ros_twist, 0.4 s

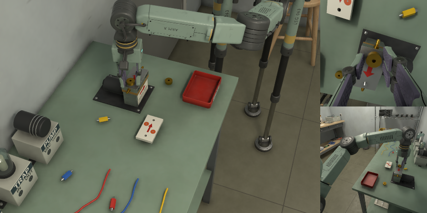R 539 -496 117, 0 0 -100, -10 -99 0, 33. Base. Camera 1483 -398 1057, -66 0 -75, 1 100 -2

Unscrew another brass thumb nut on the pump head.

twist: {linear: {x: 0.002, y: -0.001, z: -0.001}, angular: {x: -0.01, y: 0.00, z: -2.25}}
gripper: {position: 0.033}
cmd_vel: {linear: {x: 0.000, y: 0.000}, angular: {z: 0.000}}
